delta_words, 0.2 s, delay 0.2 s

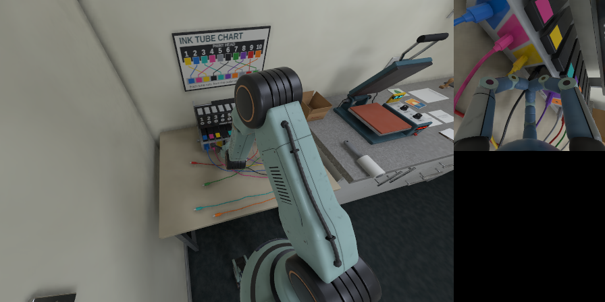R 0 662 555, -13 60 79, 81 -39 44, 0, tips 0 -9 133, 5 3 132, -8 7 134. Base. Head -14 52. Camera 1556, 0 78 62, 100 0 0

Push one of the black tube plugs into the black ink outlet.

R near 1 tipaway 0 open 15t500492499i508504501m494501499 B500500500
